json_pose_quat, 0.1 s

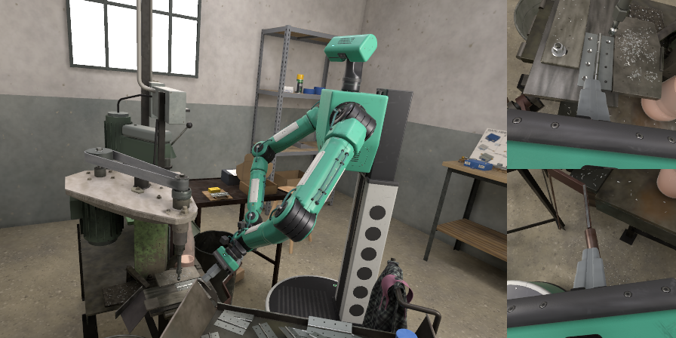R 432 135 62, 21 67 -72, 96 -29 1, 0. L 528 329 104, 65 43 -63, 56 -83 2, 0. Base. Camera 325 1344 836, 6 -96 -27, -99 -9 9
{"right": {"position": [0.432, 0.135, 0.062], "rotation": [0.220, -0.742, -0.554, -0.306], "gripper": 0.000}, "left": {"position": [0.528, 0.329, 0.104], "rotation": [0.120, -0.861, -0.268, -0.415], "gripper": 0.000}, "base": [0.000, 0.000, 0.000]}

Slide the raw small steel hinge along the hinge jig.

{"right": {"position": [0.433, 0.136, 0.066], "rotation": [0.222, -0.742, -0.554, -0.306]}, "left": {"position": [0.540, 0.336, 0.103], "rotation": [0.120, -0.861, -0.269, -0.415]}}
